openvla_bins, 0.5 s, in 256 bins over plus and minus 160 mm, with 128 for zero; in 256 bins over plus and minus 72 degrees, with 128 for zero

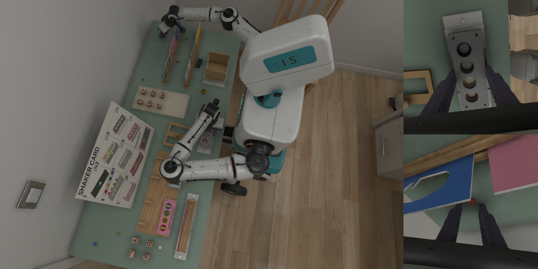R -239 -625 1455, -37 2 93, -65 71 -28, 32. L 32 -13 1237, -3 33 94, 98 20 -4, 58. Base. Camera 1191, 3 -33 -94

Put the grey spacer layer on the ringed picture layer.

128 129 130 128 128 128 24 128 130 134 128 128 128 139 128 128 128
